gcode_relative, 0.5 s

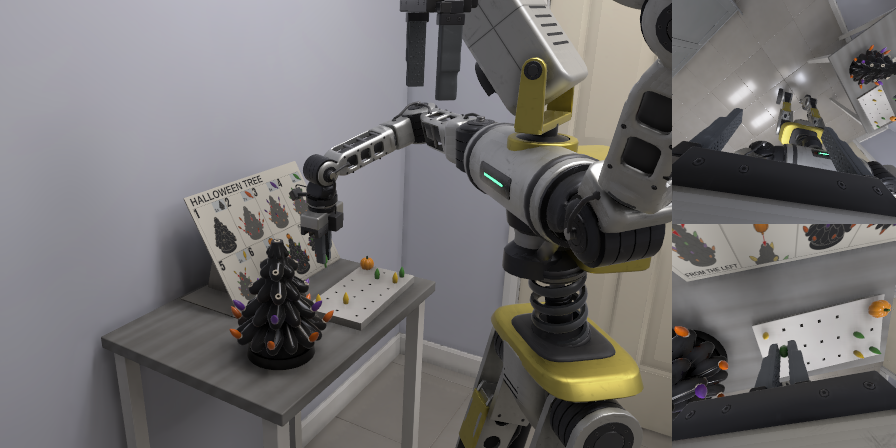R 328 -421 130, -3 -9 -100, -62 -78 8, 12. L 281 195 591, 0 0 -100, 0 -100 0, 110. Base. Camera 480 864 669, -13 -93 -34, -99 14 0

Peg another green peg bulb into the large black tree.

T1 G91 G1 X95.0 Y52.9 Z47.1 A2.0 B11.0 C4.0 S0.4
